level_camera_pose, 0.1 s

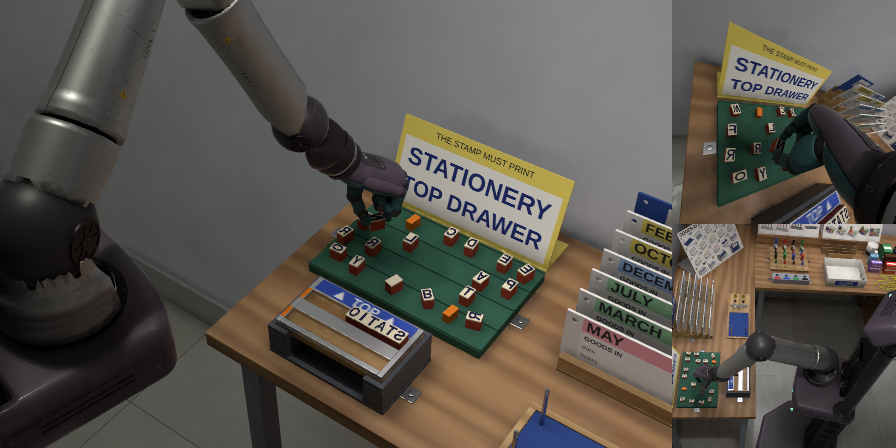R 36 998 1124, 0 100 -1, 95 0 30, 7, tips 15 30 124, 16 62 126, 7 44 64, -10 41 57, -21 41 52. Base. Camera 1087, -2 67 74, 100 3 0
R509750531500600499595500530007t500500500i500500500m500500500r500500500l500500500 B500500500

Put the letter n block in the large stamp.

R505748519500600500588500547000t502518494i503482494m500501500r499501499
